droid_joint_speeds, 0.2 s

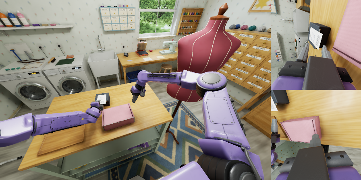R joints 115 40 52 84 -29 -72 48, 567 -187 150, 1 35 -94, -3 -94 -35, 0. L joints 108 20 45 96 -142 -53 40, 658 71 117, 86 -13 -50, -49 8 -87, 45. Torso joints 815. Base. Camera 116 -30 662, 71 -27 -65, -36 -93 0

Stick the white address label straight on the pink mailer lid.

[-0.01, 0.00, 0.00, -0.01, 0.00, 0.00, -0.01, 1.00, -0.14, -0.20, -0.02, -0.45, 0.06, 0.34, -0.18, 0.49, 0.000, 0.000, 0.000, 0.00]
